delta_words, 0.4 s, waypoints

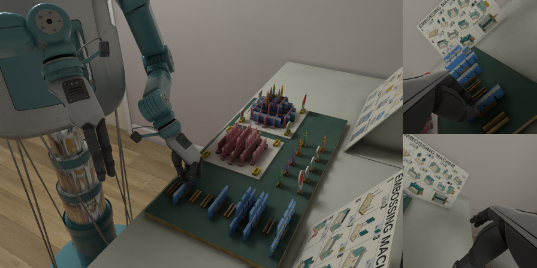R -194 381 504, 0 100 0, 48 0 -88, 96, tips 15 -12 123, 21 106 124, 4 106 125. L -55 655 734, -3 100 -4, -86 0 51, 0, tips 15 -39 125, 17 -54 126, 7 -43 74. Base. Camera 710, -1 56 83, 100 3 0

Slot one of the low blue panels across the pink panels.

R right 0 L right 1 up 16 away 1 tipaway 0t501492497i501507497m500500496 B500500500
